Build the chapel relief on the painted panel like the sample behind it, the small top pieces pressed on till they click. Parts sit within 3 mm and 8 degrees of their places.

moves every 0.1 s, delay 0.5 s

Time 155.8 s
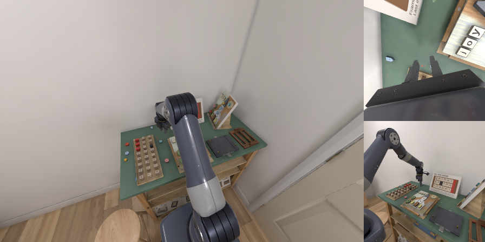C541 R468656408493599514583514446030e503553333

R484499514503482498500
R484498513503482498500
R484498513503482498500
R485500513503482498500
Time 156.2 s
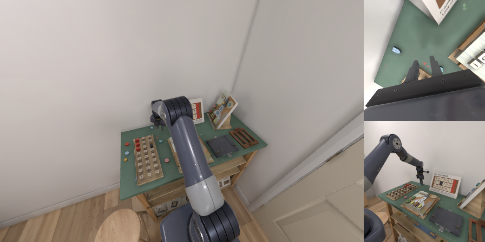C541 R461656414492598516595512472030e499558337

R486500512504482498500
R487501511504481497500
R488502510503482497500
R488504510503482497500
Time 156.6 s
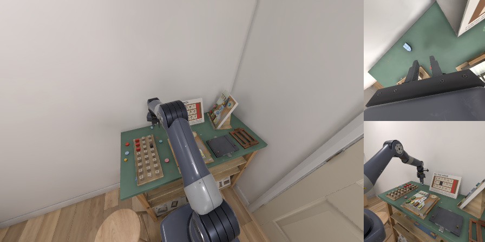C541 R454656421491598517600509500030e495565340

R489506510503484498500
R490512508503488499500
R491521508
R494521506
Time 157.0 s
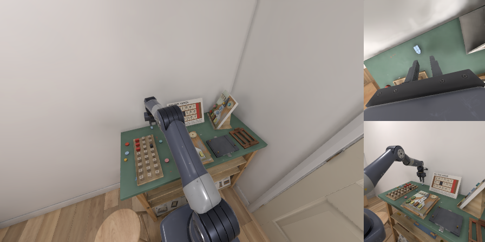C541 R448656426490598519596504529030e492572343

R498511502
R500500500500500500500
R501498499
hold
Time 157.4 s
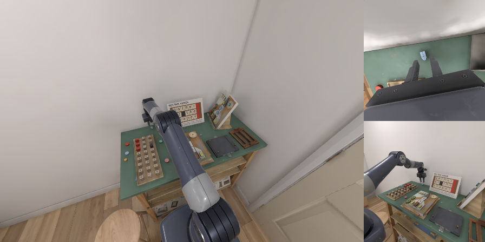C541 R442661430488597521588500548030e489580346

R501502500
R500507501
R501511500
R501511500
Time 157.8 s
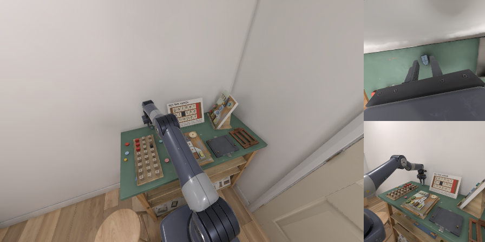C541 R441665432489597521588500548030e488586348

R501507500
hold
hold
hold
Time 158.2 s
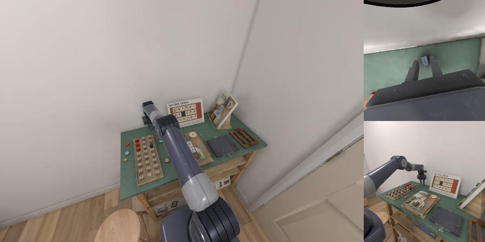C541 R441668432489597521588500548030e487587348

hold
hold
R501499499
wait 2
R501498499500500500470
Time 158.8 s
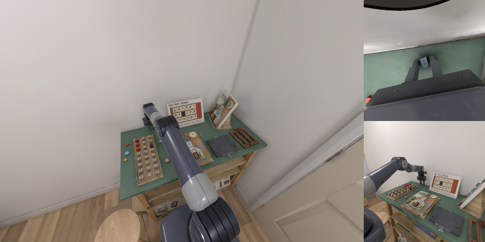C541 R441671432489597521588500548030e487589349

hold
R501499499
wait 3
R501495499
R501486499
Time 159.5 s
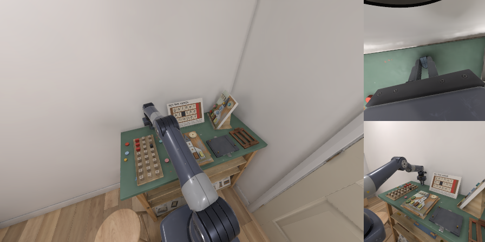C541 R441670432489597521588500548018e487589349

R505475497
R512467492500501500500
R515471491500505500500
R513484493500512500500
R511493494500517500500
R511496494500518500500
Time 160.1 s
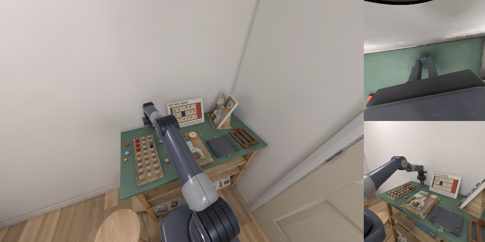C541 R441668432489597521588500548017e487587348

R512495494500519500500
R513497493500518500500
R513497492500518500500
R514498492500518500500
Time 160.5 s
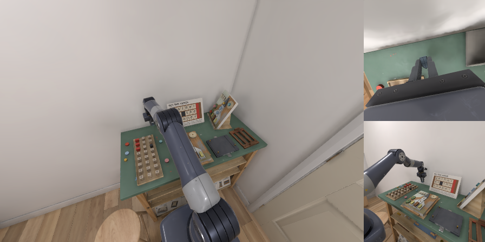C541 R446657429490597522592500540017e490576345

R514498492500518499500
R515499491500518500500
R516498491500519500500
R517498490500518500500
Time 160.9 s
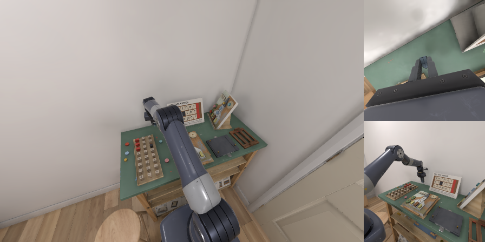C541 R451656426497597524599500513017e491571342

R517500490500518500500
R516499490500518500500
R516499490500518500500
R516499490500518500500
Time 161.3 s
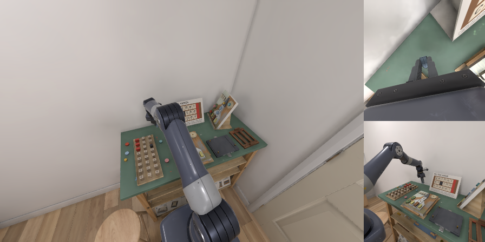C541 R457656423503597524599500485017e493566340

R516499490499518500500
R516499490500518500500
R516499490500519500500
R515499490500518500500
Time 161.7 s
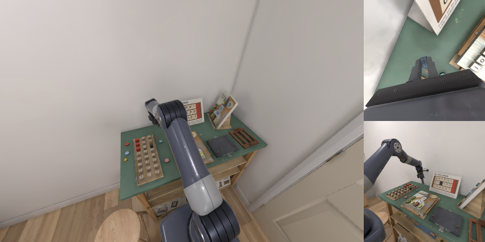C541 R464655419510597522591500458017e494563338

R516500490500518499500
R516499490500518500500
R516499489500518500500
R515499489500518500500
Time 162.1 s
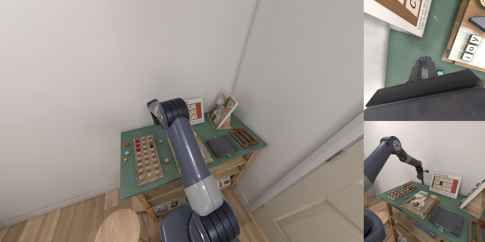C541 R471655415515597518576500435017e496560336

R515500489500518500500
R515499490500518500500
R516499490500519500500
R515499490500518500500
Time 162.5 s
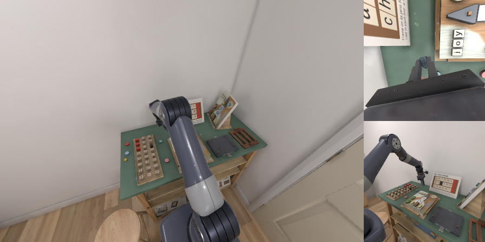C541 R477655411520597513554500416017e498558336

R515499489500518500500
R515499489500518500500
R515499489500518500500
R515499489500518500500
